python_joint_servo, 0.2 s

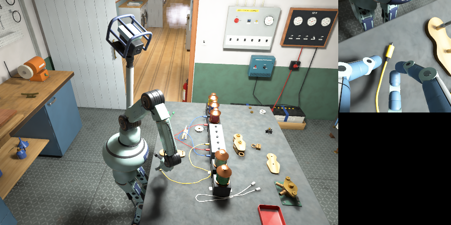R joints 45 33 115 14 63 -91, 237 -192 65, -27 51 -82, 84 54 6, 18, tips 0 -32 146, 8 5 147, -8 5 146. Torso joints 309. Base. Camera 352 -1206 1196, -7 82 -57, 100 9 1
arm.servo_j([0.792, 0.569, 2.012, 0.250, 1.107, -1.588])
arm.gripper.move(0.018)
arm.move_thumb(0.000, -0.032, 0.146)
arm.move_index(0.008, 0.005, 0.147)
arm.move_middle(-0.008, 0.005, 0.146)
torso.move(0.309)
base.move(0.000, 0.000, 0.000)

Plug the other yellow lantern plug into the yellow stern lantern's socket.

arm.servo_j([0.775, 0.570, 2.042, 0.248, 1.075, -1.601])
arm.move_thumb(0.000, -0.032, 0.147)
arm.move_index(0.009, 0.005, 0.146)
